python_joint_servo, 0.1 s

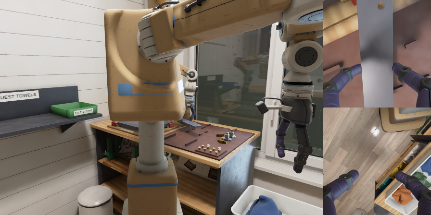R joints 104 54 -103 122 -84 6 78, 322 -330 1092, 0 0 -100, 17 99 0, 61, tips 0 -39 146, 0 38 147. L joints 67 80 -94 95 -70 -15 -52, 249 573 952, -6 17 -98, 92 40 1, 47, tips 0 32 146, 0 -31 147. Torso joints 664. Base. Camera -14 -781 1310, 7 98 -19, 100 -7 0
right.servo_j([1.811, 0.941, -1.802, 2.137, -1.464, 0.096, 1.355])
right.gripper.move(0.061)
right.move_thumb(0.000, -0.039, 0.146)
right.move_index(0.000, 0.038, 0.147)
left.servo_j([1.167, 1.398, -1.634, 1.661, -1.214, -0.257, -0.900])
left.gripper.move(0.047)
left.move_thumb(0.000, 0.032, 0.146)
left.move_index(0.000, -0.031, 0.147)
torso.move(0.664)
base.move(0.000, 0.000, 0.000)

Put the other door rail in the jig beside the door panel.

right.servo_j([1.810, 0.939, -1.803, 2.133, -1.463, 0.096, 1.353])
right.move_index(0.000, 0.039, 0.147)
left.servo_j([1.137, 1.557, -1.648, 1.858, -1.142, -0.306, -1.166])
left.gripper.move(0.032)
left.move_thumb(0.000, 0.022, 0.144)
left.move_index(0.000, -0.016, 0.143)
